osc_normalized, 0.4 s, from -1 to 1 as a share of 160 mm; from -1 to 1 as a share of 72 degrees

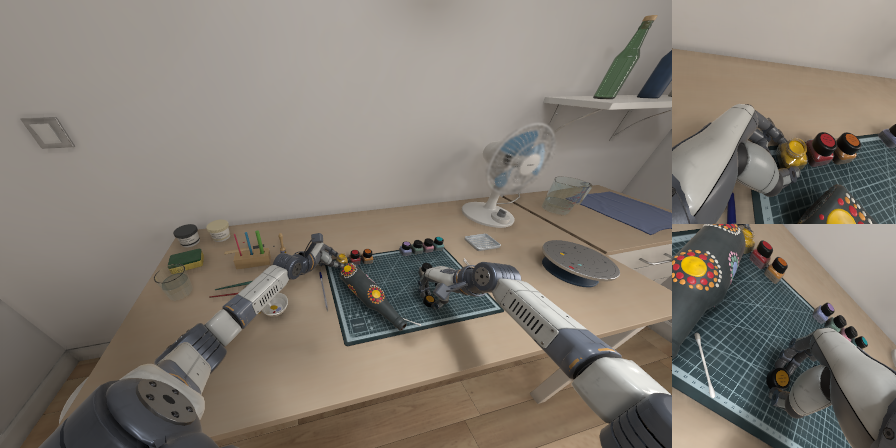R 594 44 21, 1 1 -100, 64 77 2, 24, tips 15 28 124, 24 67 125, 6 67 125, -10 43 56, -22 42 51. L 590 343 18, 56 -55 -62, -70 -71 1, 16, tips 15 -25 124, 15 -68 125, 7 -45 62, -10 -43 56, -22 -42 51. Camera 114 48 543, 70 45 -56, 54 -84 0

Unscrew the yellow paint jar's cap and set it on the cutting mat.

[0.000, 0.000, 0.000, 0.000, 0.000, 0.000, 0.81, 0.000, 0.000, 0.000, 0.000, 0.000, 0.000, 0.000, 0.000, 0.000, 0.000, 0.000, 0.000, 0.000, 0.000, 0.000, 0.000, 0.000, 0.000, 0.000, 0.000, 0.000, 0.97, 0.000, 0.000, 0.000, 0.000, 0.000, 0.000, 0.000, 0.000, 0.000, 0.000, 0.000, 0.000, 0.000, 0.000, 0.000]
